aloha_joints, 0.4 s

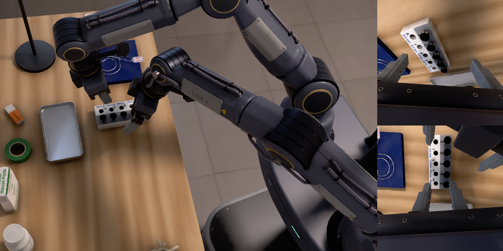R joints 19 40 5 64 -25 87 -6, 502 -404 972, -26 1 -97, 5 100 0, 31. L joints -56 81 8 41 -31 59 37, 441 -361 925, 29 -19 -94, 55 83 0, 110. Torso joints 515. Camera 665 220 1941, -28 -42 -86, -91 39 11
[-0.972, 1.412, 0.136, 0.723, -0.547, 1.029, 0.641, 1.00, 0.332, 0.690, 0.080, 1.122, -0.438, 1.514, -0.100, 0.28, 0.515]

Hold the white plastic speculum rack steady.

[-0.975, 1.429, 0.134, 0.703, -0.551, 1.022, 0.634, 1.00, 0.334, 0.695, 0.080, 1.119, -0.435, 1.511, -0.099, 0.28, 0.515]
